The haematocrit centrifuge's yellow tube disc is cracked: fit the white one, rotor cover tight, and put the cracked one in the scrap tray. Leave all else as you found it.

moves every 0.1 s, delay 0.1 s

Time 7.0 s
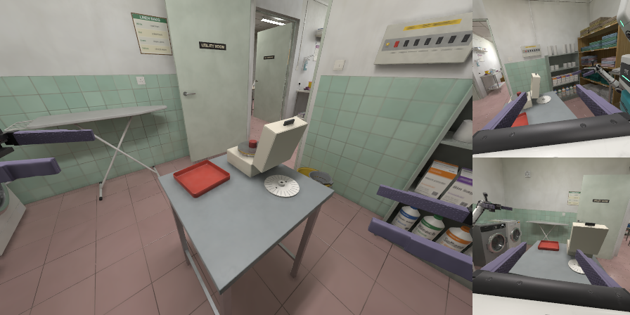C530 R568561303429507570570507571128e603609204 L427534314594507534534499406128e378589246

hold
R496492510496503499500 L507497488499500502500
R491480526490507498500 L519493470497499506500
R487472534486508498500 L525490458497499507500
R486471535486509498500 L525490455497500506500
R488474530488509498500 L521492460497500504500
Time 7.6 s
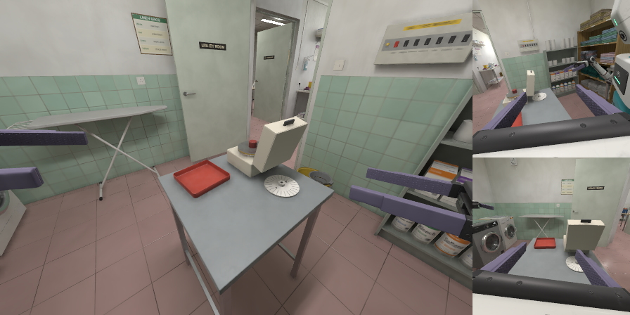C530 R564552314436520574576516563128e617597213 L435531300592516535536499407128e376588243

R491479522490508498500e530439522 L516493468498500503500
R494483517492507499500 L513494473499500503500
R494484516493506499500e505470529 L513495475498499503500
R494482517492505499500e493485546 L513495474498498504500
R493479518491505499500e482489560 L514495472498498505500
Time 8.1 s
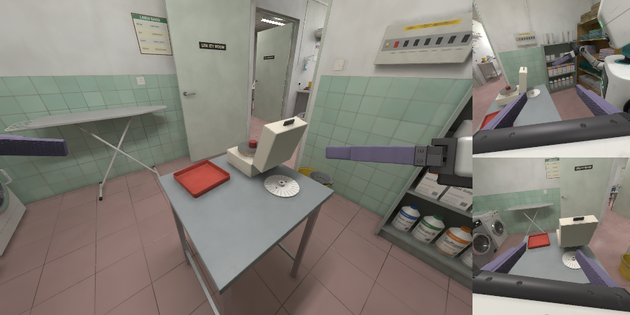C530 R560541326447536576584523548128e631568228 L443528283590523537539497408128e374585241

R491477518490506498500e477487562 L514496472497498505500
R491477517491506498500e479475550 L511497477498498504500
R493478517491506498500 L506498486499499502500
R497484513493505499500 L503499493499500501500
R499491508496503499500 L501500498
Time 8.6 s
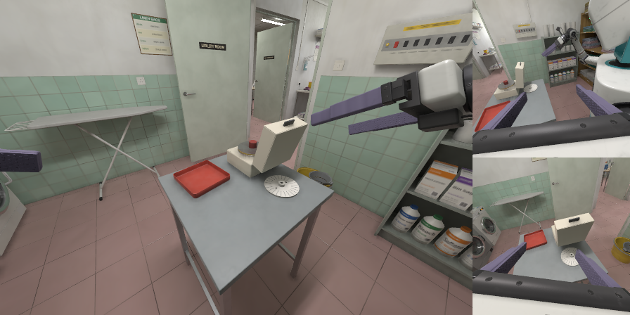C530 R556530335456551573590528534128e621558257 L449526272586531540543497410128e370578241

R500495504
R500498501500501500500
R500500500
hold
hold
B500500497
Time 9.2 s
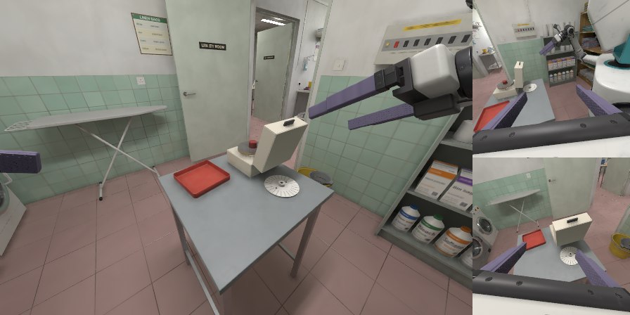C530 R555528337458553573591528531128e619553261 L449526271586532539542497409128e369577241

B500500491
B500500482
B500500473
R501500500 B500500464
L501500500 B500500455
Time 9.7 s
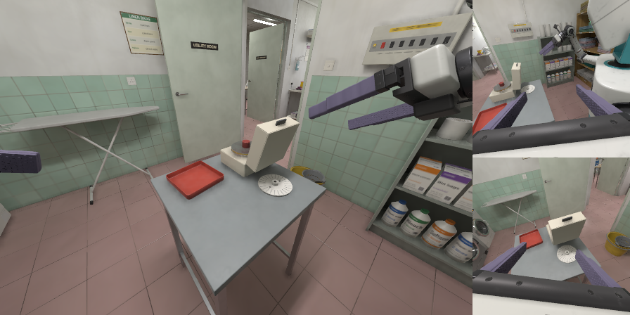C530 R555528337458553573591528532128e619554261 L449526272586532539542497409128e369577241

R501500499 B500500448
B500500441
B500500435
B500500430
B500500427
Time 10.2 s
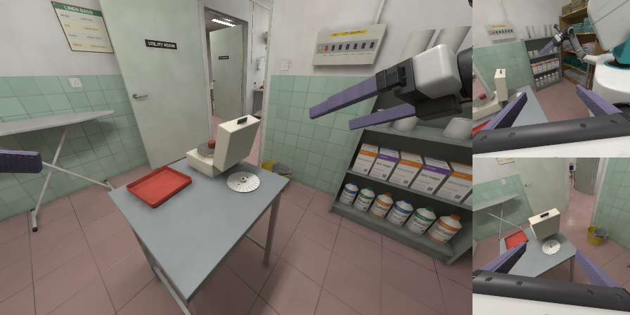C530 R556528336458553573591528532128e619554261 L449526272586532539542497409128e369577241

R501500500 B500500424
L500500501 B500500421
B500500419
B500500420
B500500421
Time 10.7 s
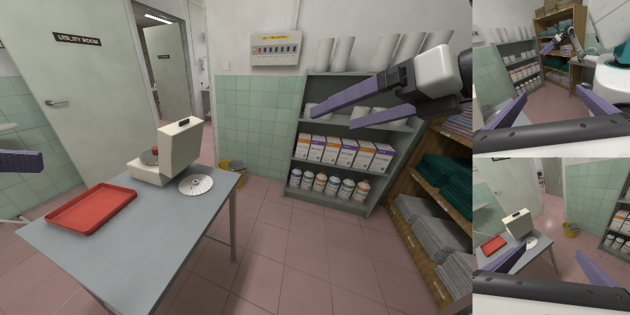C530 R556528336458553573591528532128e619554260 L449526272586532539542497409128e369577241

B500500423
B500500426
B500500431
R499500500 B500500436
B500500442
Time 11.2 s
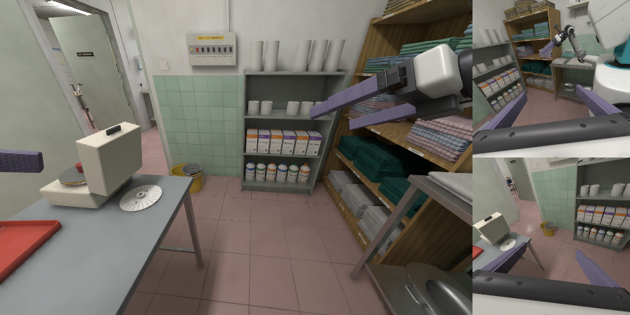C530 R556528336458553573591528532128e619554261 L449526272586532539542497409128e369577241

B500500449
L500500499 B500500456
B500500464
R499500500 B500500473
L499500500 B500500482
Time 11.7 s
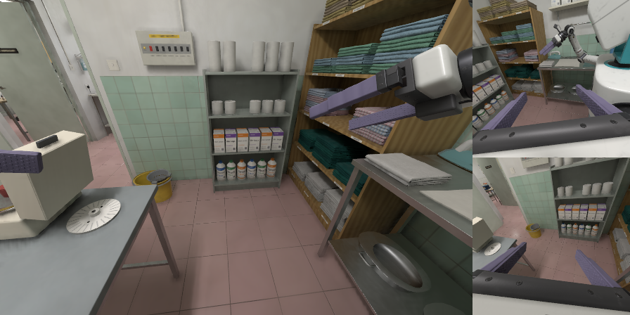C530 R556528336458553573590528532128e619554261 L449526272586532539542497409128e369577241

R499500501 B500500491
R499500501 B502500499
B509500506
B518500512
B526500517
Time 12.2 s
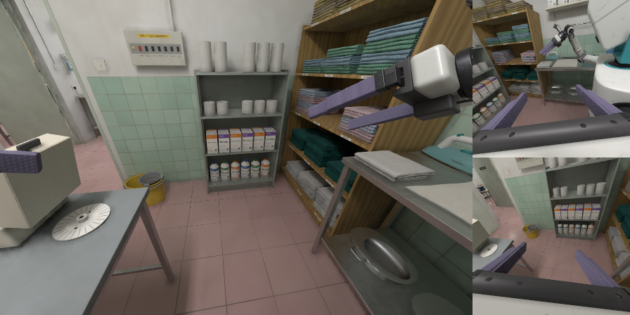C530 R555528337458553573591528532128e619554262 L449526272586531540542497409128e369577241

B534501523
L499500500 B542501528
B549501533
R499501502 B554502537
R499500501 B559503540
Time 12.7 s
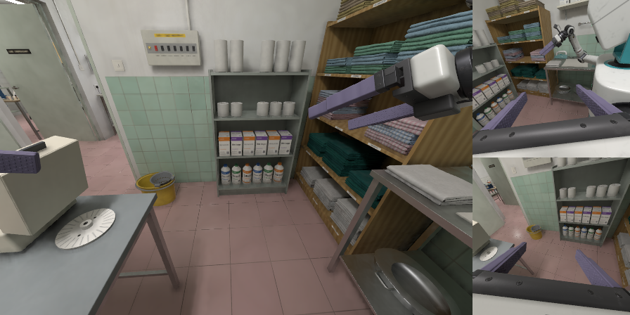C530 R555528337458553573591528532128e619554261 L449526271586532540543497410128e369577241

B563503542
B566502545
B568502546
B569503547
B568504546
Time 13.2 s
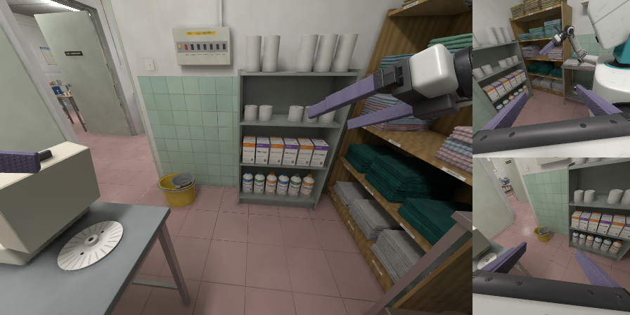C530 R555528337458553573591528532128e618553261 L449526271586532540543497410128e369577241

B567503546
B565502544
B561502541
B556502538
B550502535
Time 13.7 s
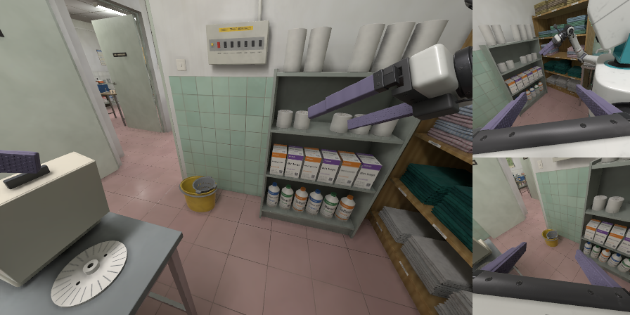C530 R555528337458553573591528532128e618553261 L449526271586532540543497410128e369577240

B544502530
B537501525
B530500520
B522500515
R501499498 L501500499 B513500509
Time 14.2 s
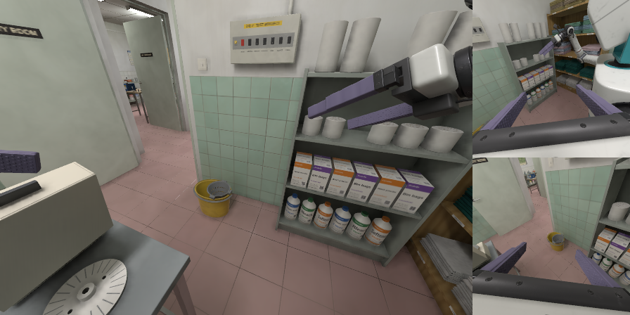C530 R555528337458553573591528532128e618553261 L449526271586532539542497409128e369577240

B505500504
B501500504
B501500510
R500501501 B502500518
B504500526
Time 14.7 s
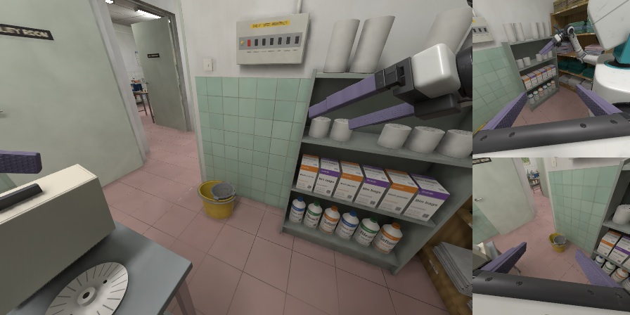C530 R555528337458553573591528532128e619553261 L449526271586532539542497409128e369577241

R499500500 B505500533
L499500500 B506500540
B506500546
B507501551
R500500501 B508501556
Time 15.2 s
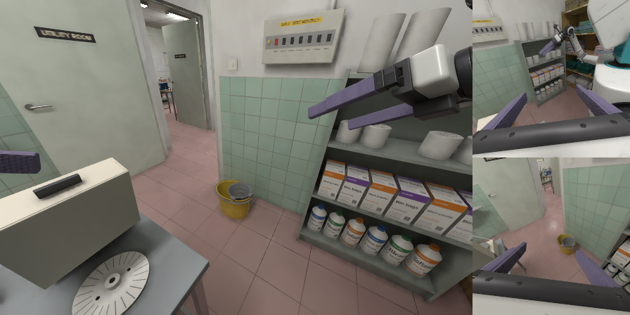C530 R555528337458553573591528532128e619553261 L449526271586532539542497409128e369577241

R499500501 B508500562
L500500500 B508500567
B509501571
B510501574
B511501577
